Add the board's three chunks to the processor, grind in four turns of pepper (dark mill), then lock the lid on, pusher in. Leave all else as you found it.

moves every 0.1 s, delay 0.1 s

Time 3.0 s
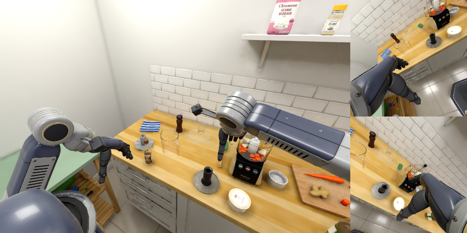C531 R543590343500600500552500585096t515488623i521606624m504606625r487607622l472604602e589543268 L450599330504599485453489413096t515512623i521394624m504394625r487393622l472396602e396605286 E530531

L504524490490497496500e504512485
L505525489490497496500e505513484
L506526488490496496500e507513483
L508528486489496496500e508514483
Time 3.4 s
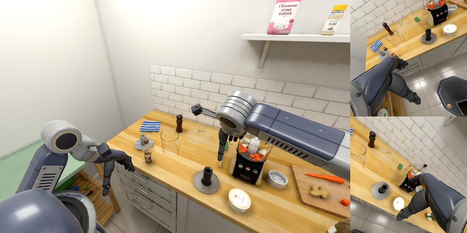C531 R543590343500600500552500585096t515488623i521606624m504606625r487607622l472604602e589543268 L452610326510595470457477413096t515512623i521394624m504394625r487393622l472396602e398610279 E530531

L511529484488497495500e510515482
L514528483487497494500e511516483
L517528481487497493500e513515482
L520527480488497493500e514516481
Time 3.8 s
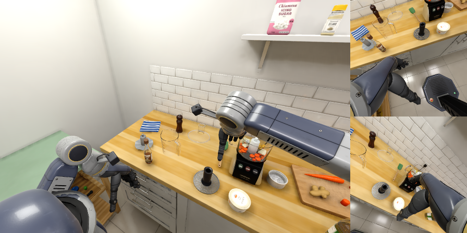C531 R543590344500600500552500585096t515488623i521606624m504606625r487607622l472604602e589543268 L457623318520586453459464416096t515512623i521394624m504394625r487393622l472396602e402617271 E530531

L524525479488498493500e517516482
L528523478488499492500e519516483
L531521477488499491500e520515484
L534518477489499491500
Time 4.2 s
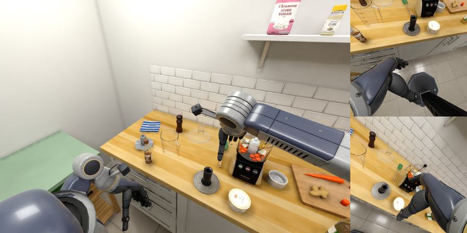C531 R543590344500600500552500585096t515488623i521606624m504606625r487607622l472604602e589543268 L468634309530573438456453423096t515512623i521394624m504394625r487393622l472396602e410624262 E530531

L538513478490500491500
L541509478491501490500
L544505479491502489500e529514491
L546500480493502489500e532515494
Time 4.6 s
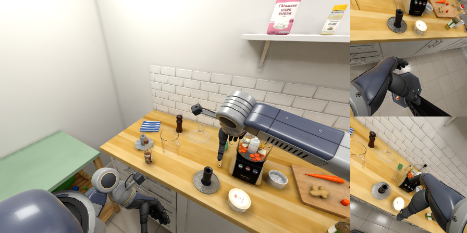C531 R543590344500600500552500585096t515488623i521606624m504606625r487607622l472604602e588543268 L485638298539556427448448432096t515512623i521394624m504394625r487393622l472396602e419630255 E530531

L547495482494502489500e532514496
L547491483496503489500e532512499
L548486485497504489500e533511503
L547481486498505490500e534510506
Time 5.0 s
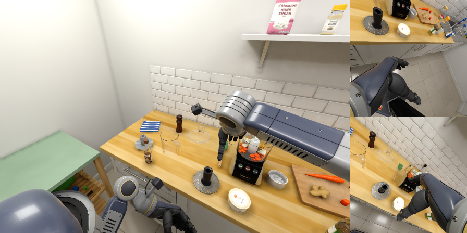C531 R543590344500600500552500585096t515488623i521606624m504606625r487607622l472604602e588543268 L506635290544543421437452439096t515512623i521394624m504394625r487393622l472396602e433636253 E530531

L545477488500505490500e534508509
L543474490502504490500e532507511
L541472490504505490500e531506515
L538470490505505491500
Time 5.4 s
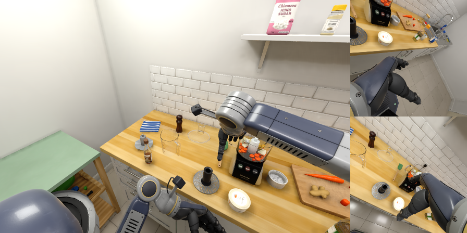C531 R543590344500600500552500585096t515488623i521606624m504606625r487607622l472604602e588543268 L525625285544536418426463444096t515512623i521394624m504394625r487393622l472396602e447640256 E530531

L535469491506505491500
L532469492508505492500e527500524
L528470492509505494500e523499528
L525470493511504495500e521497532
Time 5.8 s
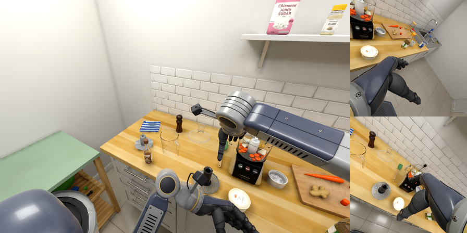C531 R543590343500600500552500585096t515488623i521606624m504606625r487607622l472604602e588543268 L540612282541539418418477448096t515512623i521394624m504394625r487393622l472396602e460641264 E530531

L523473492512504495500e519495532
L519477492512504496500e515493532
L516481492513504498500e513491533
L514485493514503499500e510489533
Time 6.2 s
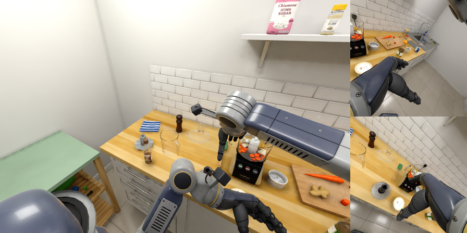C531 R543589343500600500552500585096t515488623i521606624m504606625r487607622l472604602e588543268 L549601279539551423413492451096t515512623i521394624m504394625r487393622l472396602e469639278 E530531

L512489494514502500500e507488533
L509494495515502501500e504487534
L507498497515502502500e501486534
L506501499514501503500e499484532
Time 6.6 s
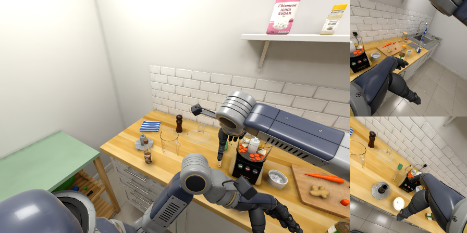C531 R543590343500600500552500585096t515488623i521606624m504606625r487607622l472604602e588543268 L554599277536567435411502454096t515512623i521394624m504394625r487393622l472396602e473634293 E530531

L504505501514501504500e496483531
L502509502515501504500e494482530
L500512504514500505500e492482528
L498514506513499506500e491481526
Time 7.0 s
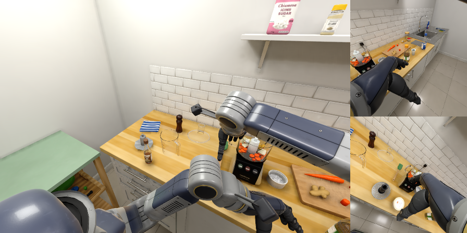C531 R543590343500600500552500585096t515488623i521606624m504606625r487607622l472604602e588543268 L556602279531581451410508456096t515512623i521394624m504394625r487393622l472396602e472626307 E530531

L497516508513499506500e489481525
L496518509512499506500e488481523
L494519511511499507500e488481521
L492519512511499507500e488481518
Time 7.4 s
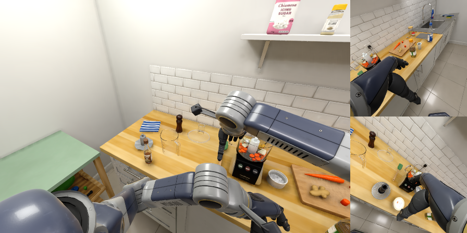C531 R543590343500600500552500585096t515488623i521606624m504606625r487607622l472604602e588543268 L554610284524591467410508456096t515512623i521394624m504394625r487393622l472396602e467618318 E530531

L491518513511499507500e488481516
L490518513510499507500e488482515
L490518513508498507500e488483513
L489517512507498506500e488484511
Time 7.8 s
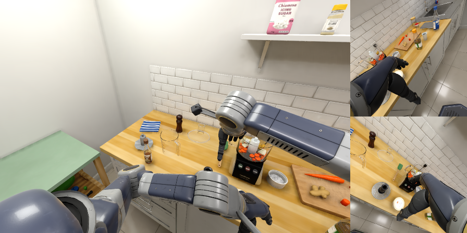C531 R543590343500600500552500585096t515488623i521606624m504606625r487607622l472604602e588543268 L549620292513598484411505455096t515512623i521394624m504394625r487393622l472396602e461608326 E530531

L489515512507499506500e489485510
L489514511507499506500e491486508
L490512511506498505500e492488507
L491511509505498504500e492490506
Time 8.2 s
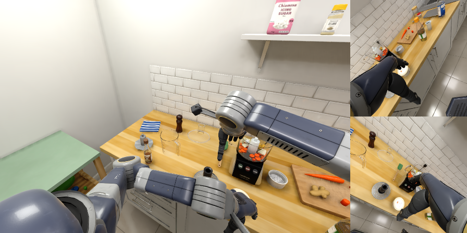C531 R543589343500600500552500585096t515488623i521606624m504606625r487607622l472604602e588543268 L545626297506600493411502454096t515512623i521394624m504394625r487393622l472396602e458604329 E530531

L491509508504499504500e493491504
L492507506503500504500e494492503
L494506505502499503500e496494503
L496504503502499502500e498496502
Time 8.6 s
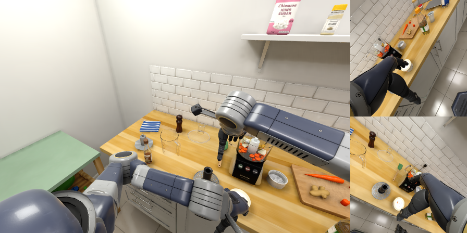C531 R543590343500600500552500585096t515488623i521606624m504606625r487607622l472604602e588543268 L541630301501600498412500453096t515512623i521394624m504394625r487393622l472396602e455600331 E530531

Le500497501
L499500499
hold
hold
hold
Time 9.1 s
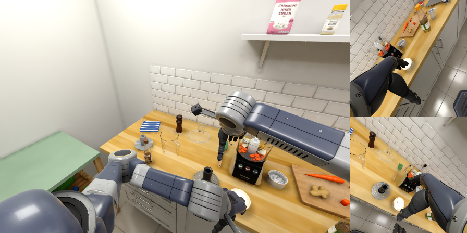C531 R543590343500600500552500585096t515488623i521606624m504606625r487607622l472604602e588543268 L541631302500600500412500452096t515512623i521394624m504394625r487393622l472396602e454599332 E530531

hold
L500499498
hold
L500499498
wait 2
R508499492500499500500 L493494506500499500500
R518498484500498500500 L485487514500498500500
R529497476500497500500e530497474 L477479523500497500500
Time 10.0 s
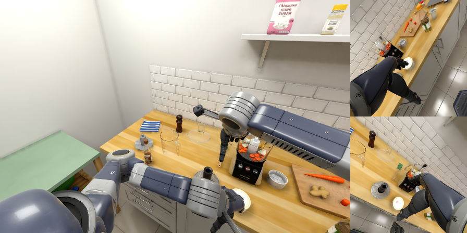C531 R545590341500600500551500586096t515488623i521606624m504606625r487607622l472604602e590543267 L539629304500600500413500451096t515512623i521394624m504394625r487393622l472396602e453598332 E530531

R537497469500496500500e536498465 L470474530500496500500
R542497465500496500500e539501458 L465471535501495500500
R544497463500496500500e537504453 L464469537501495500500
R545497462500496500500e536517452 L463468538500495500500
